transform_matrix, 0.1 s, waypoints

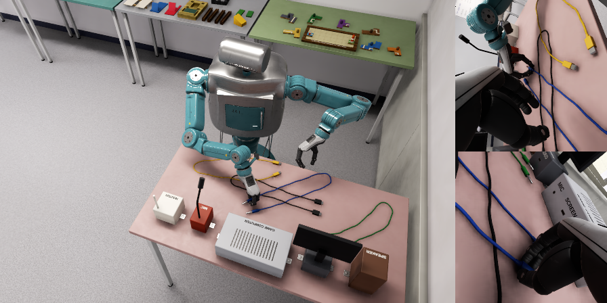R 599 82 14, 4 -4 -100, 83 55 1, 9, tips 16 37 122, 21 60 124, 4 62 125. L 455 310 126, 39 16 -91, -38 93 0, 30, tips 15 -24 124, 21 -69 126, 4 -69 125. Base. Camera 1374 104 1286, -63 -10 -77, -15 99 -1
right matrix: -0.552 0.833 0.037 0.599 0.832 0.553 -0.042 0.082 -0.055 0.007 -0.998 0.014; gripper: 0.009; thumb: 0.016 0.037 0.122; index: 0.021 0.060 0.124; middle: 0.004 0.062 0.125
left matrix: -0.840 -0.377 0.391 0.455 -0.342 0.926 0.158 0.310 -0.422 -0.001 -0.907 0.126; gripper: 0.030; thumb: 0.015 -0.024 0.124; index: 0.021 -0.069 0.126; middle: 0.004 -0.069 0.125
base: 0.000 0.000 0.000

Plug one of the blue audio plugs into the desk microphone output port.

right matrix: -0.554 0.832 0.027 0.598 0.831 0.555 -0.044 0.080 -0.052 -0.002 -0.999 0.023; gripper: 0.000; thumb: 0.017 0.045 0.120; index: 0.020 0.052 0.123; middle: 0.004 0.060 0.124
left matrix: -0.841 -0.376 0.389 0.456 -0.342 0.926 0.156 0.310 -0.419 -0.002 -0.908 0.126; thumb: 0.015 -0.024 0.125; index: 0.021 -0.070 0.126
